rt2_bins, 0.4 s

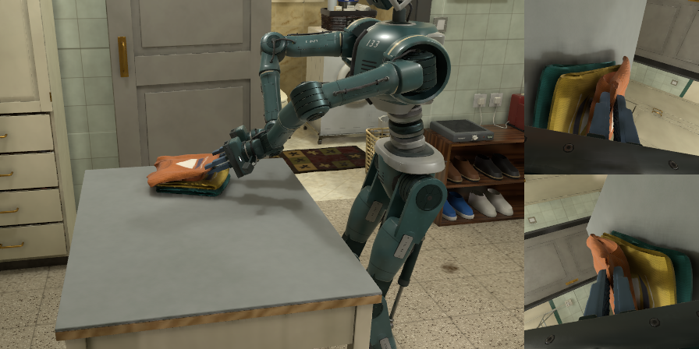R 560 -117 85, 88 -21 -42, -40 10 -91, 7. L 591 11 86, 88 -22 -42, 41 -9 91, 7. Base. Camera 665 1680 709, -13 -92 -36, -99 14 1

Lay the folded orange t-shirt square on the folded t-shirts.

0 122 129 117 128 130 128 244 122 129 117 128 130 128 245 128 128 128
